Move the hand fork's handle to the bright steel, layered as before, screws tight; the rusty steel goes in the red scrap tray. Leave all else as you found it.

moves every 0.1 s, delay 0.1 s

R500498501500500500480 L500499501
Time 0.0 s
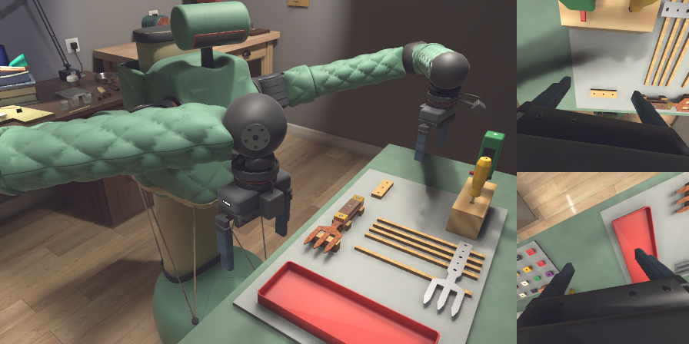C529 R499606374500600500572500569110e374570381 L613615482500600500428500431110e639580604

R503499506502502500500 L501491501500499500500
R507500514506505500500 L504480499500498500500
R512500522510508501500 L508466498500497500500
R517501528513510501500 L511456497500496500460
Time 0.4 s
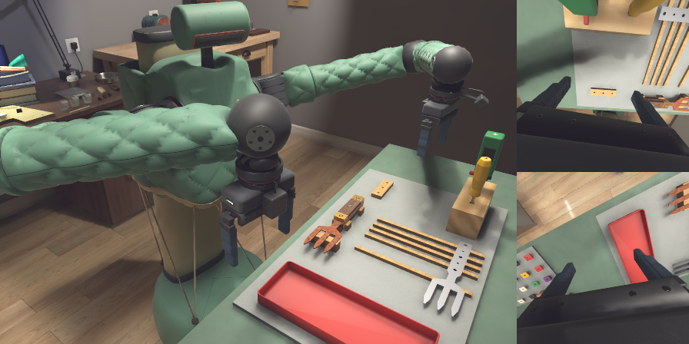C529 R501606378500600505575497566095e375570381 L614610481500600500429500430110e639578603

R520502533515511501500e522496494 L517452495500495500500e497482488
R520501534516512500500e520497495 L524455492499495500500e497482486
R520500533516512500500e519499494 L533467489499495500500e498488483
R519500532516512501500e519502494 L542482486500495500500e500495481
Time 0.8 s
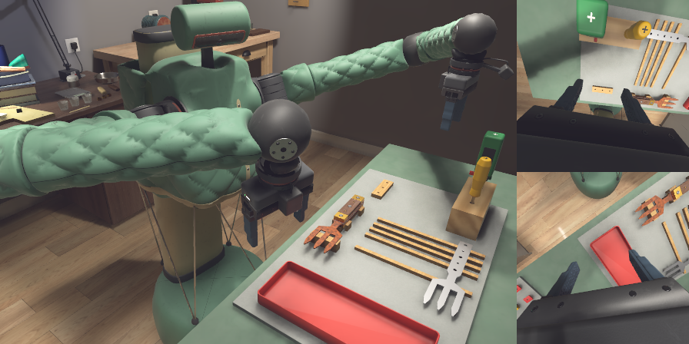C529 R510607392502596529586484548090e383568379 L625591477499600500435499424070e638570599

R520501532516512501500e518503494 L546493484500495499500
R521501533516512501500e517504494 L544497485500496499500
R521500533515512500500e518505494 L534499489500497499500
R520499533515512500500e515505495 L522500493500498499500
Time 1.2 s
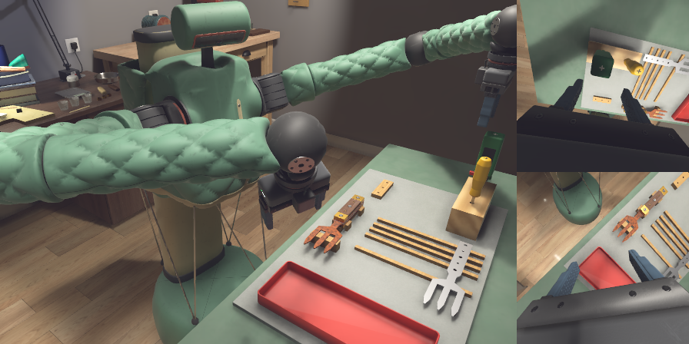C529 R518608405506587548593477529090e388569377 L642589471499600500439500421070e638569593

R519499532515512500500e514506495 L513499496
R518499530515511500500e514507495 L506499499499499500500
R515499524512509500500 L502499500
R512499518509507500500
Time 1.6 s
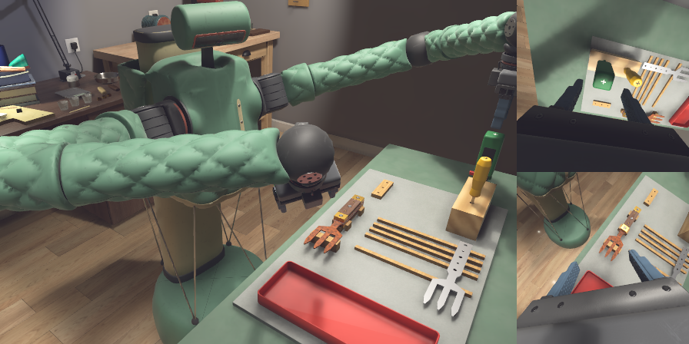C529 R526608416514576563596474509090e391571376 L646589470499600500440499420070e638569592

R507499511506504500500
R503499505
hold
hold
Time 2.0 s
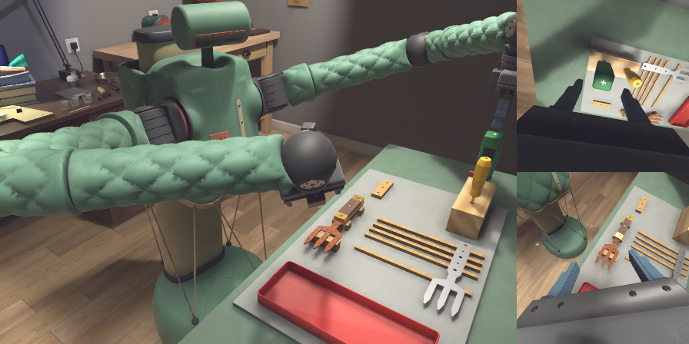C529 R528608419517573566596474504090e392572375 L646589470500600499440499420070e638569592

hold
R499499501
L499498501
R498498502 L499497502
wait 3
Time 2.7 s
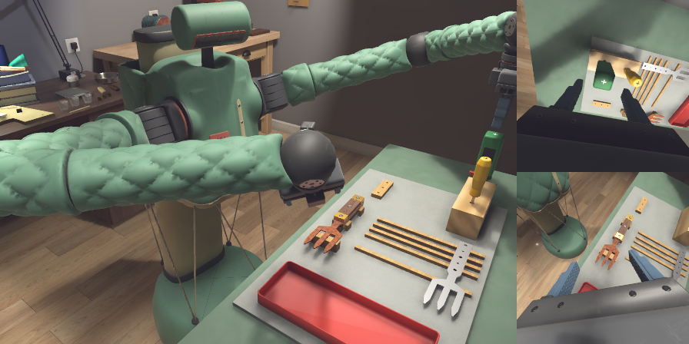C529 R528608419517573566596474505090e392572375 L646589470500600499440499420070e638569592

R500499502 L499500501
R505500508504503500500 L499510501
R510500515508506501500 L499521501
R515500522511509501500e512506496 L500534500501500500500
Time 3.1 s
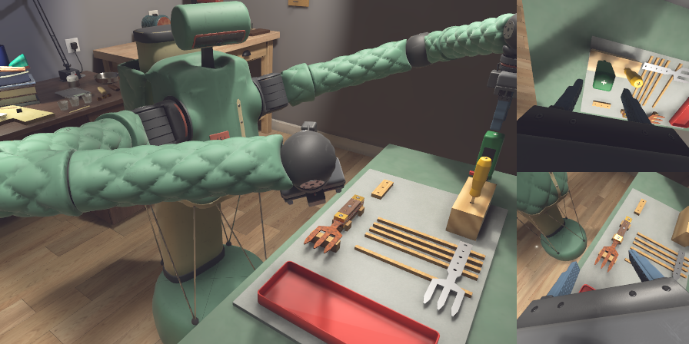C529 R530608422519569569597474499090e393574375 L645593470500600500440499420070e638572593

R519499527513510501500e512506496 L500541500
R520499529515511500500e513508496 L499541500
R521499529515512500500 L499536501
R520498529515512501500 L499526501500500499500
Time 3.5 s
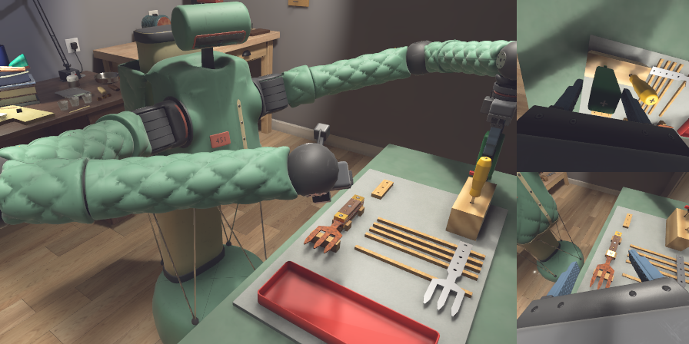C529 R537609432528557577596477482090e395575374 L646608470500600501440500420070e639577594

R520499529515512501500 L499518501500500499460
R520499529515512500500e515513495 L499509500500500500460
R520498527515512500500e515514495 L499499500500500500460
R521498528516512500500e517515495 L498485500500500500460
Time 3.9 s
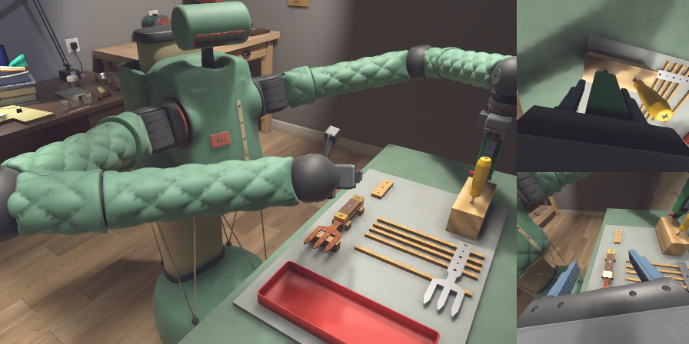C529 R547608445542539582591485460090e400580372 L646615470500600501440501420042e640580595

R520499527515511500500 L498472501500500500460e498489492
R518499525514511501500 L499459501500500500490e497484490
R516499523513510501500 L499454501500500500490e497484488
R513499518510508500500 L499461500500500500490e497487488
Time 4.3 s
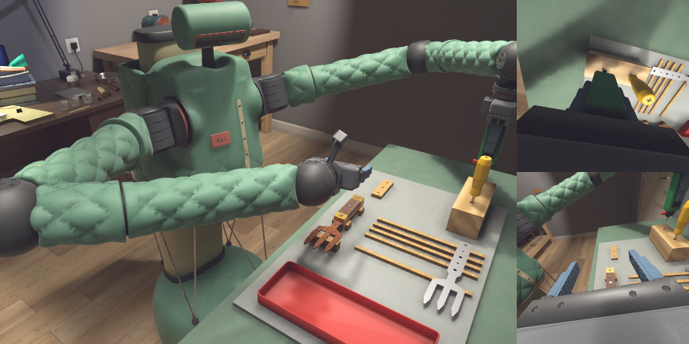C529 R555609455554523581583497445090e406585370 L646601470500600501440500420042e639575593

R509498512507506500500 L499474500
R504499506504503500500 L499485500
hold
hold
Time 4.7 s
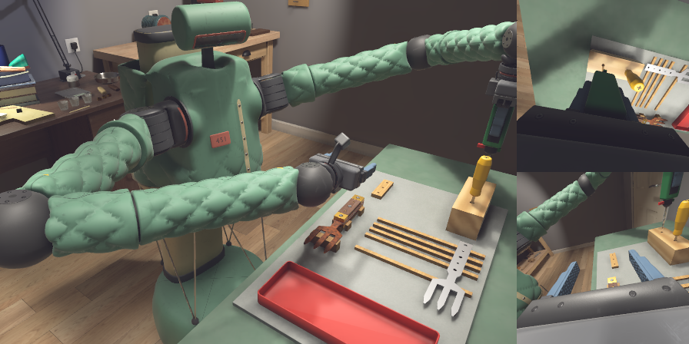C529 R558609458559518579580500440090e408589370 L646595470500600501440500420042e638572592

R499498501
hold
hold
hold
L487498507
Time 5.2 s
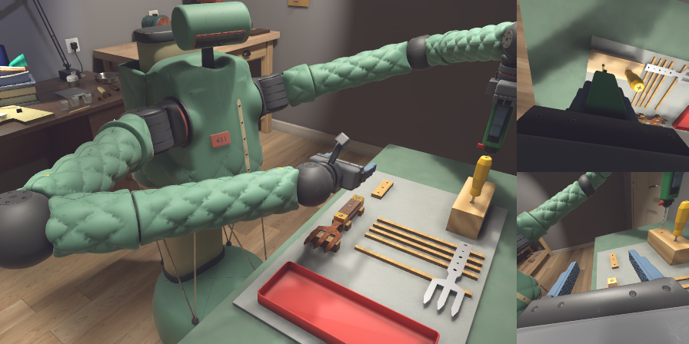C529 R558609458559518579580500441090e408589370 L646595470500600501440500420042e638572592

L474498513
L459498518
L450498517e499498509
L444500511500500500500
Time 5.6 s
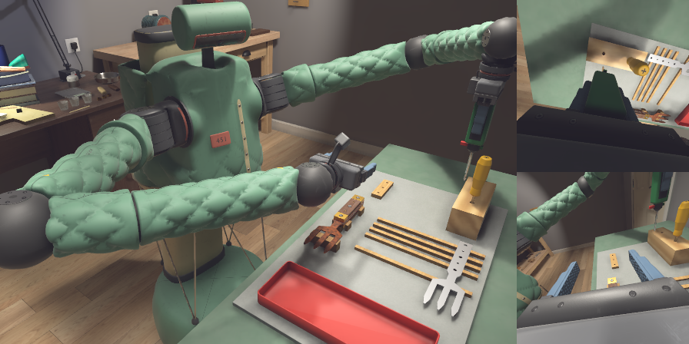C529 R558608459559518579580500441090e408589370 L632596476500600500440500420042e638572598

L441501504
L441502498
L440503495
L440503493e499492477
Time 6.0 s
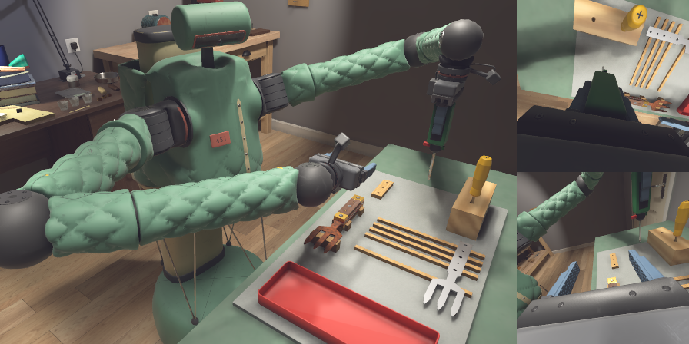C529 R558609458559518579580500441090e408589370 L608597476501600500440501420042e638570595

L441502494e498490475
L440502494e497488472
L441502494
L445502494
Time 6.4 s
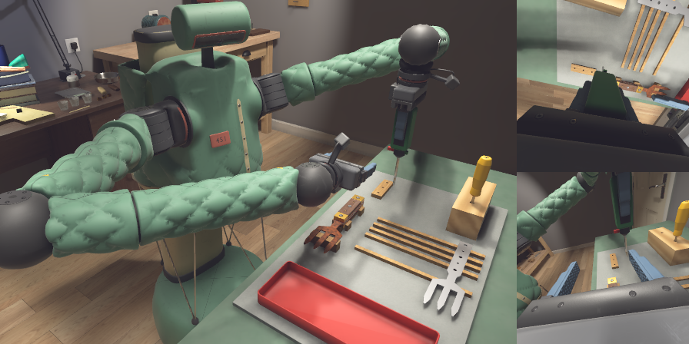C529 R557609458558518579580500441090e408589370 L585599473501600501440501420042e636565586

L449502494
L461501496
L471500497
L485499499
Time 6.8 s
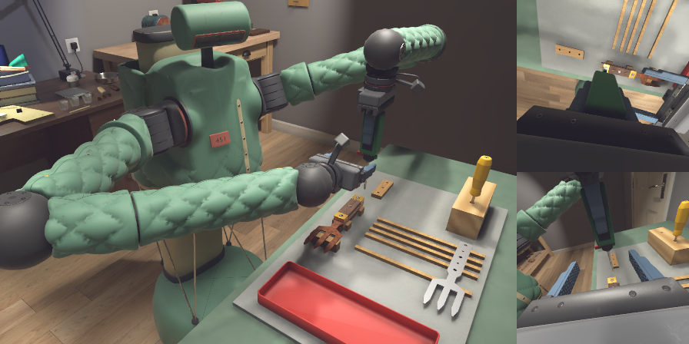C529 R557609458558518579580500441090e408589370 L569601471501600501440501420042e635562577

L495498501
hold
hold
hold
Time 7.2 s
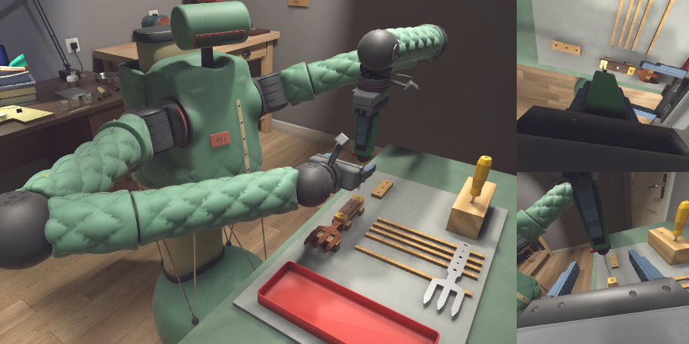C529 R557609458559518579580500441090e408589370 L566601471500600501440501420042e635561575

hold
R508501511 L499498501
R517503522
R524505530
R525505529
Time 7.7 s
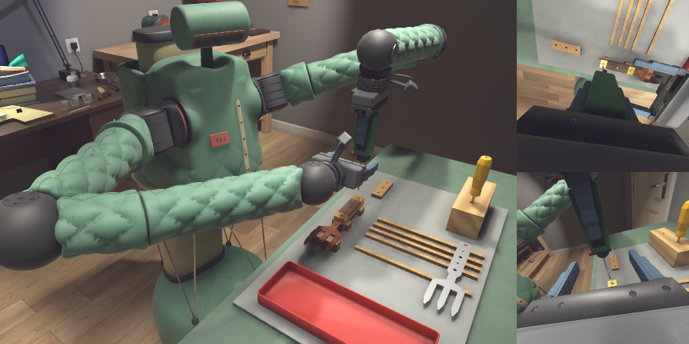C529 R561609462558517579581500441090e413589369 L566601471500600501440501420042e635561575

R522504520500501499500
R517501509
R513500499
R509498496
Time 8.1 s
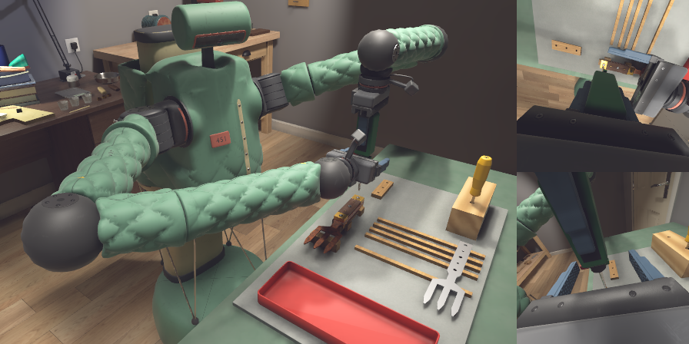C529 R570612470559517579580500440090e426590369 L566601471500600501440500420042e635561575

R499498499
R489498504
R481496499e485499500
R479494489
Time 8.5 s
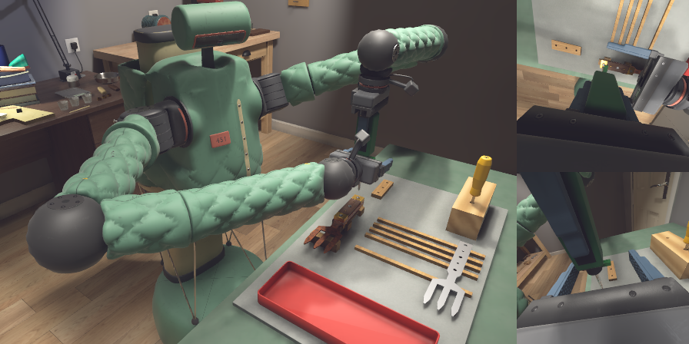C529 R570611470559517579580500440090e424589369 L566601471500600501440500420042e635561575

R477493482
R479495481
R483495484
R488496490
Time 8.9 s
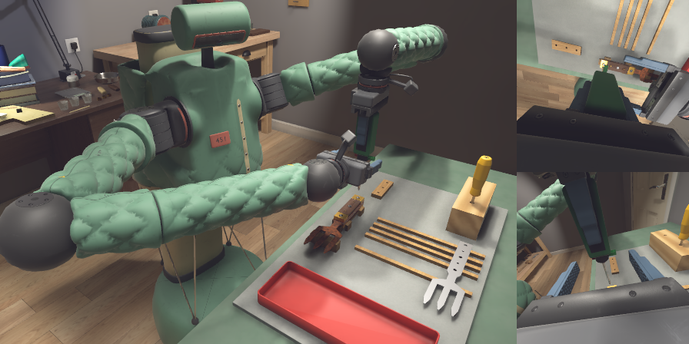C529 R561609463559517579580500440090e412590369 L566601471500600501440501420042e635561575

R494497496
hold
R500499501
hold
R498499499 L500499501
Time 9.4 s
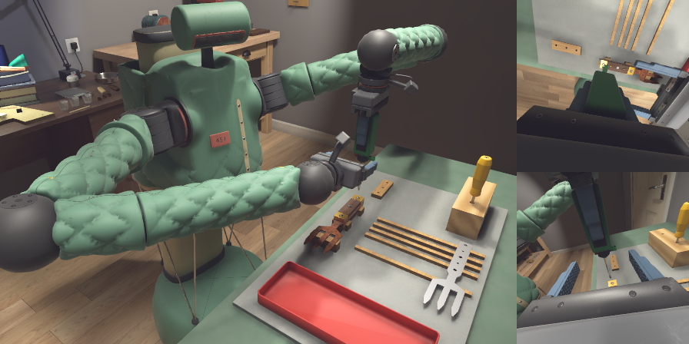C529 R559609461559517579580500440090e410590369 L566601471500600501440501420042e635561575

R492498492 L500504500499501500500e501503499
R485498482 L500509500
R477497472e469504503 L499511501
R473497465 L499511501
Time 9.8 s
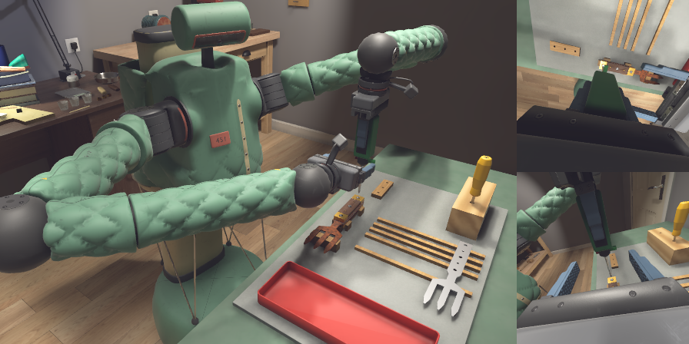C529 R556609457559517579580500440090e405591370 L566603471500600500440500420042e635562575

R473496465 L500509501
R476497469 L500508501
R482497477
R488498484
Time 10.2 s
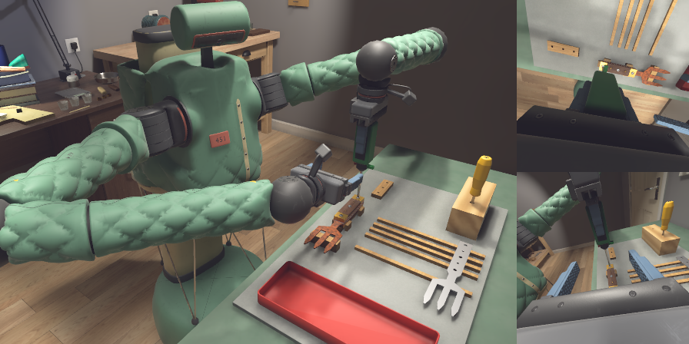C529 R545608443559517579580500440090e390593372 L566607471500600500440500420042e635564575

R495499493
R498499498
hold
hold
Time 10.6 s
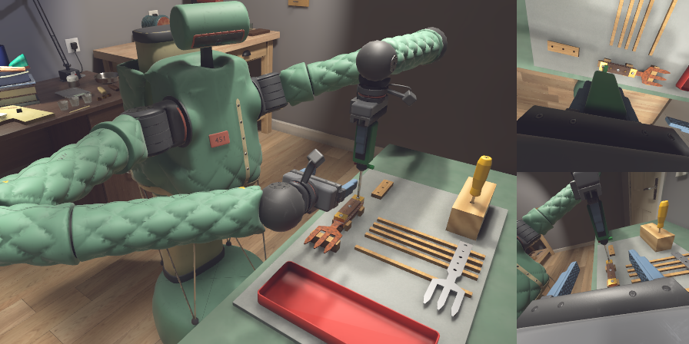C529 R542608438559517579580500440090e385594373 L566607471500600500440500420042e635564575

L500506501
hold
R501498501
R502498501
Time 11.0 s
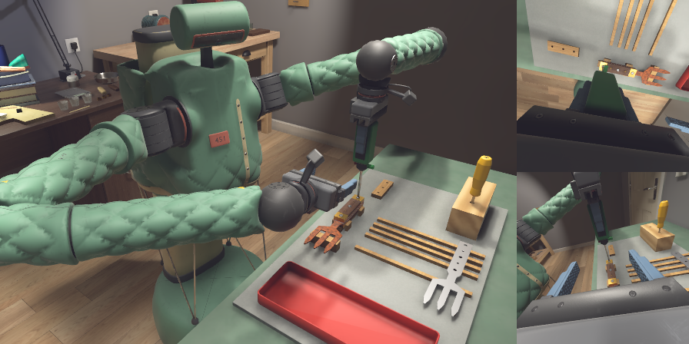C529 R542608438559517579580500440090e385594373 L566606471500600500440500420042e635564575

Re504496499
hold
R500498502
hold
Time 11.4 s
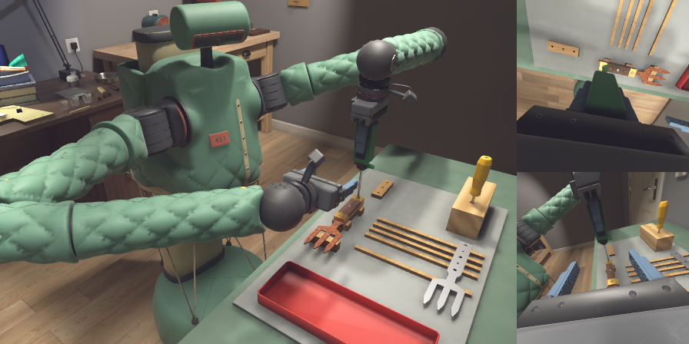C529 R542608438559517579580500440090e386593373 L566606471500600500440500420042e635564575

hold
hold
hold
hold
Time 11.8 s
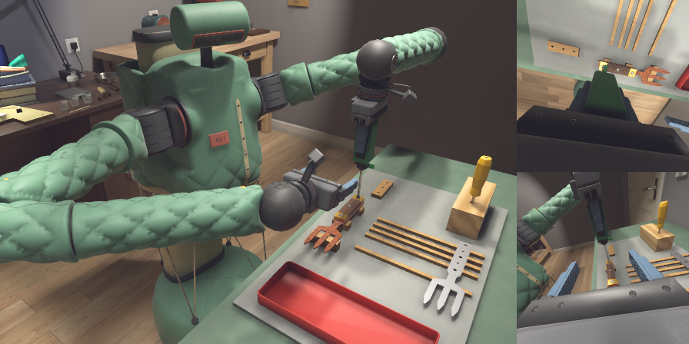C529 R542607438559517579580500440090e386593373 L566606471500600500440500420042e635564575

hold
hold
hold
hold
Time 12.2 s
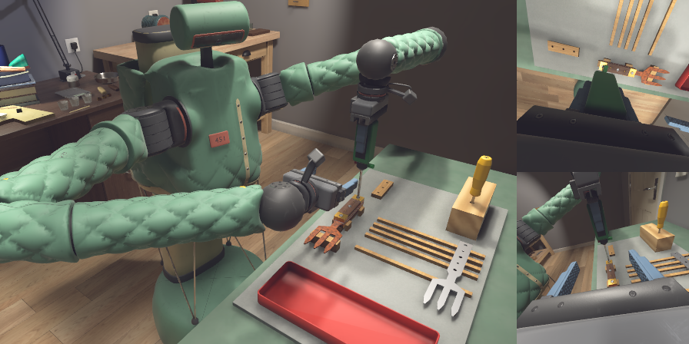C529 R542607438559517579580500440090e386593373 L566606471500600500440500420042e635564575

hold
hold
hold
hold
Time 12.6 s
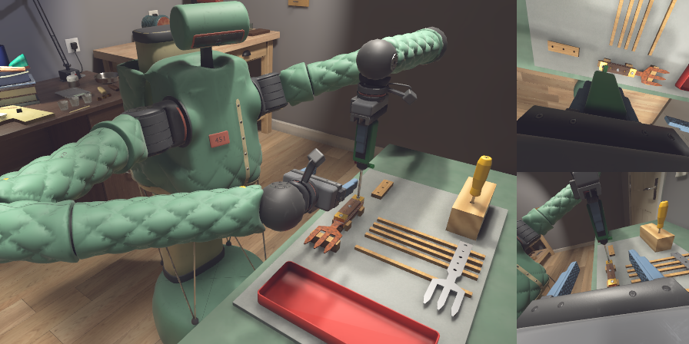C529 R542607438559517579580500440090e386593373 L566606471500600500440500420042e635563575

hold
hold
hold
hold
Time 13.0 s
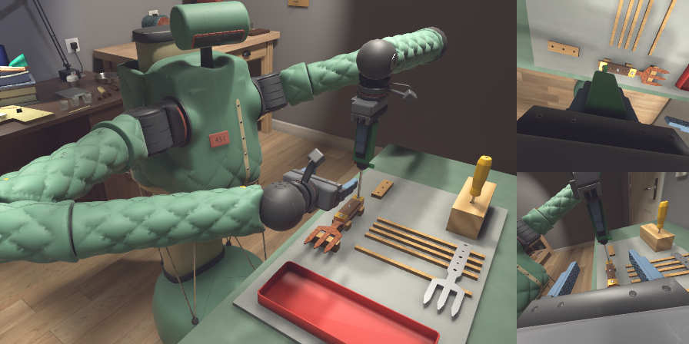C529 R542607438559517579580500440090e386593373 L566606471500600500440500420042e635563575

hold
hold
hold
hold
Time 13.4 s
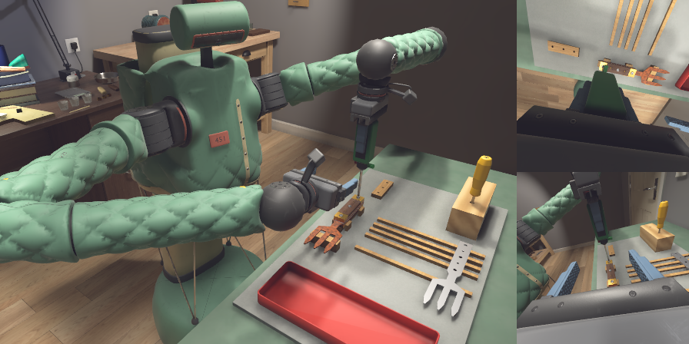C529 R542607438559517579580500440090e386593373 L566606471500600500440500420042e635563575

hold
hold
hold
hold
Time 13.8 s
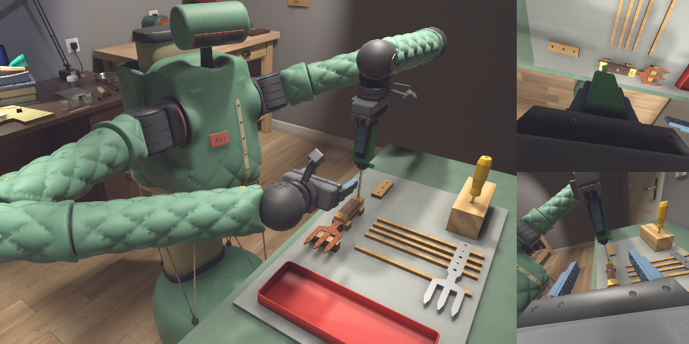C529 R542607438559517579580500440090e386593373 L566606471500600500440500420042e635563575

hold
hold
hold
hold
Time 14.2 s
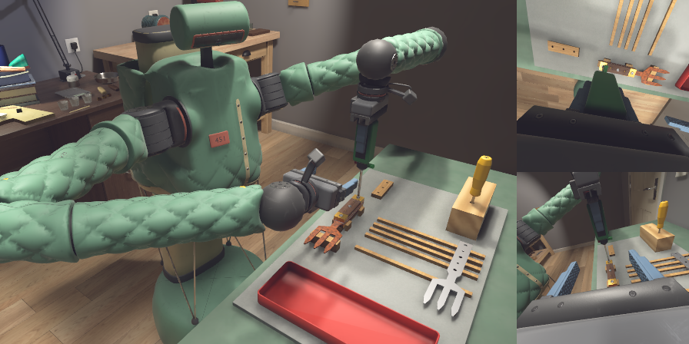C529 R542607438559517579580500440090e386593373 L566606471500600500440500420042e635563575

L500504501500505500500
L500501501500509500500
L500498502499508500500
L500496502
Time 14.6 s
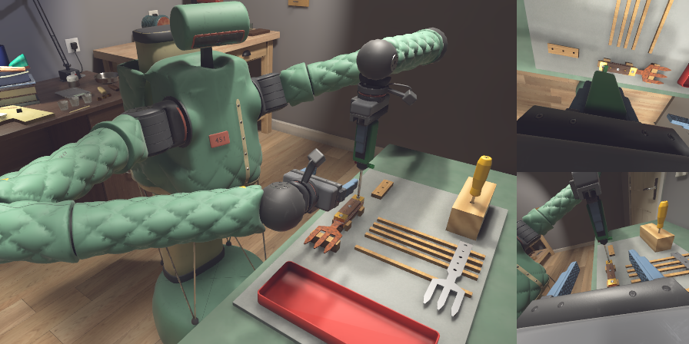C529 R542608438559517579580500440090e386593373 L566606470500600501435501424042e635564574

L499493502
L499489502
L499489502500497500500
L500491501500494500500
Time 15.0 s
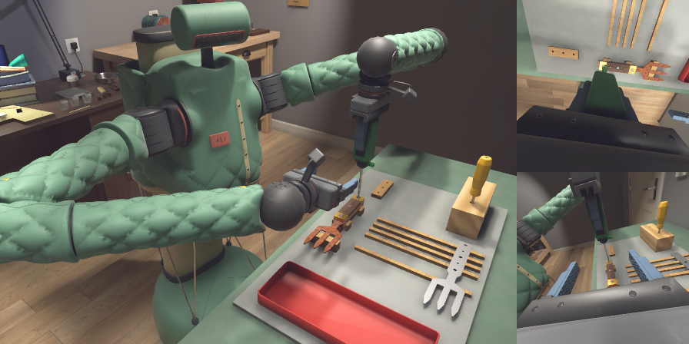C529 R542607438559517579580500440090e385593373 L566603471500600500433500426042e635563575

L500493501500494500500
L500494501500495500500
L500496502500497500500
L500497502500498500500
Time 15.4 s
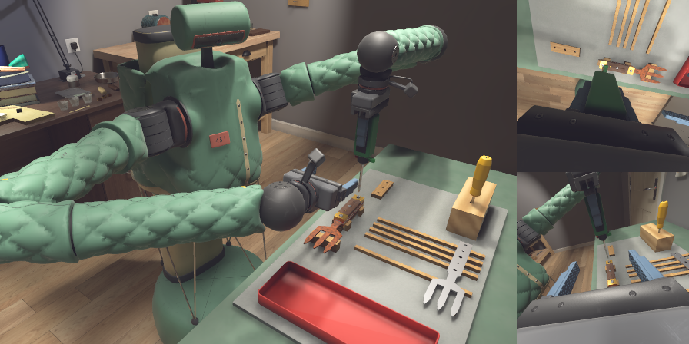C529 R542607438559517579580500440090e385593373 L566601471500600500439500421042e635562575

hold
L500498501
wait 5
L501498502
hold
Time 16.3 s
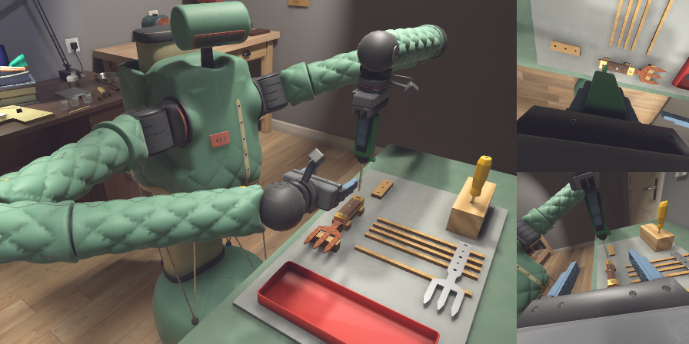C529 R542607438559517579580500440090e385593373 L566601471500600500440500420042e635562575

hold
hold
L494499494
L488499486e496497478
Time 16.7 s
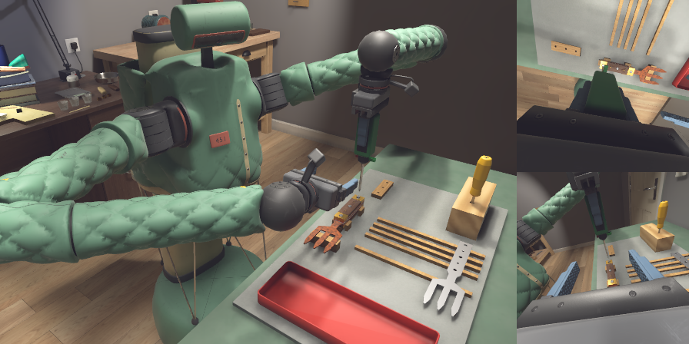C529 R542607438559517579580500440090e385593373 L566602470500600500440500420042e635562574

L484500479e494495470
L484500479e494497470
L488504485e497501477
L493507492
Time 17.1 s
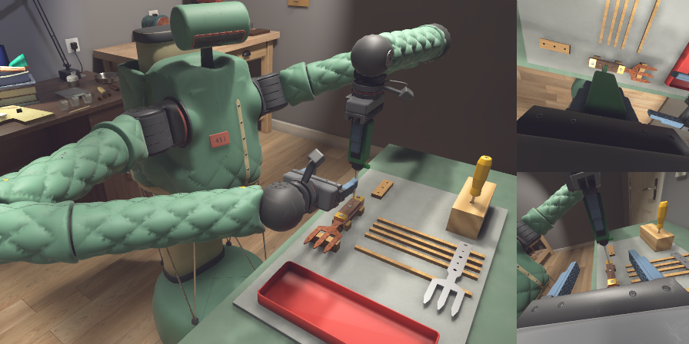C529 R542607438559517579580500440090e385593373 L560602462500600500440501420042e633559566

L498509499
L499509501
L500508501
L499508501
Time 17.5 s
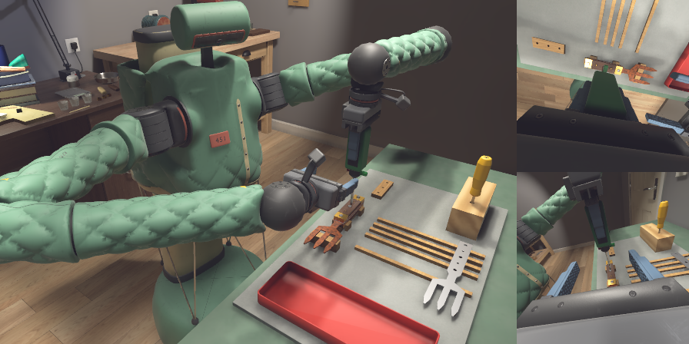C529 R542607438559517579580500440090e386592373 L559606461500600500440500420042e633560562

hold
hold
L502509500
hold
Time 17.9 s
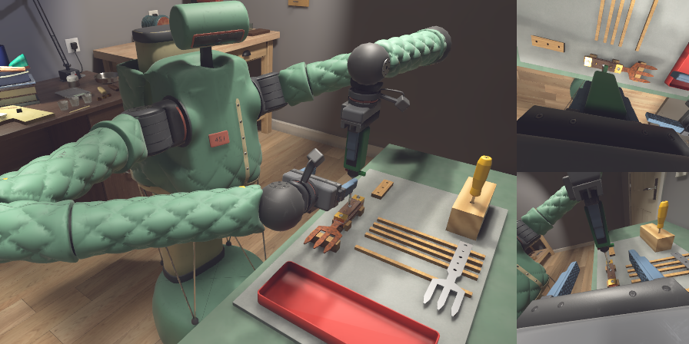C529 R542608438559517579580500440090e386593373 L559606460498600500440499420042e633561562

hold
hold
hold
hold
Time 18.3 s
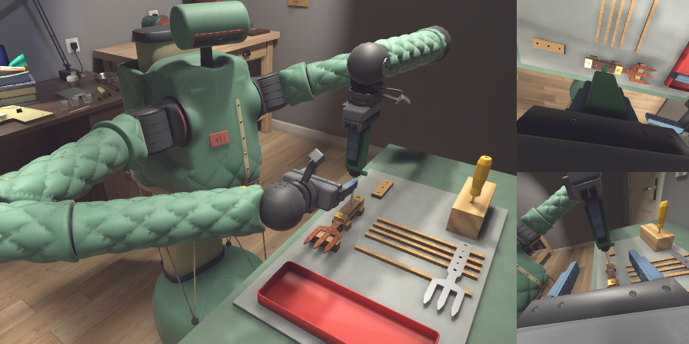C529 R542607438559517579580500440090e386593373 L559606461499600501440500420042e633561562

hold
hold
hold
hold
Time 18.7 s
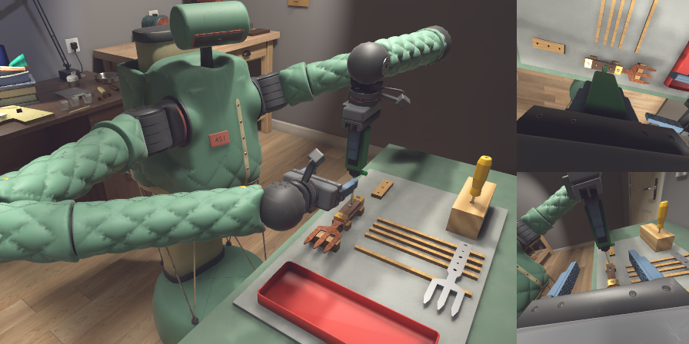C529 R542607438559517579580500440090e386593373 L559606461499600501440500420042e633561562

hold
hold
hold
hold
